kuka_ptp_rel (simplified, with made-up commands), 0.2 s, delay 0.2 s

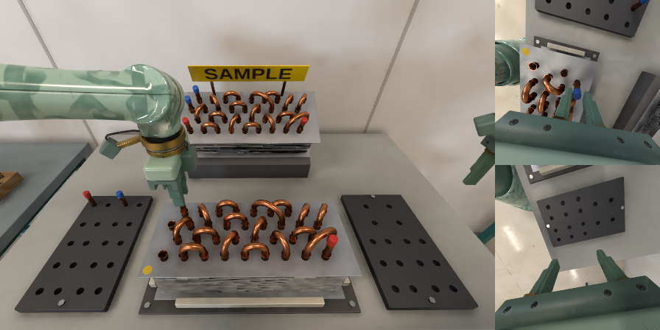R joints 108 77 -87 103 -130 126 -108, 444 -436 223, -1 0 -100, 100 1 -1, 70. L joints 119 33 -109 105 132 -94 6, 481 136 181, 0 0 -100, 100 1 0, 21. Torso joints 280. Base. Head 0 41. Camera 175 0 524, 76 0 -65, 0 -100 0

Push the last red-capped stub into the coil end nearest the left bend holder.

R: PTP_REL {A1 0.03, A2 -0.01, A3 0.01, A4 0.07, A5 -0.02, A6 0.05, A7 0.05}
L: PTP_REL {A1 1.73, A2 2.26, A3 0.32, A4 -1.25, A5 2.69, A6 -2.85, A7 -2.16}
